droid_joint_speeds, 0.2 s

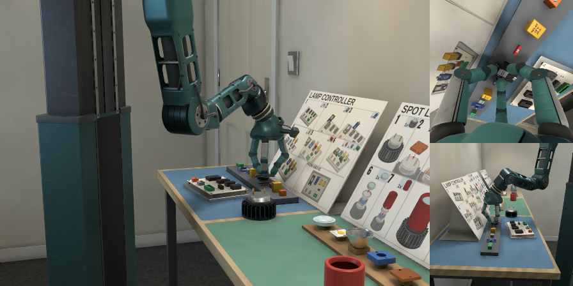R joints -74 5 102 -26 -76 -139, 230 352 53, 0 0 -100, -84 -54 0, 23, tips 0 -18 150, 18 10 152, -18 10 151. Torso joints 744. Base. Camera 508 -1041 378, -29 94 -17, 96 29 -1

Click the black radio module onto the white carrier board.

[-0.33, -0.10, 0.45, -0.09, -0.29, 0.10, 0.94, 0.000, 0.000, 0.000, 0.000, 0.000, 0.000, 0.000, 0.000, 0.000, 0.000, 0.000, 0.000, 0.00]
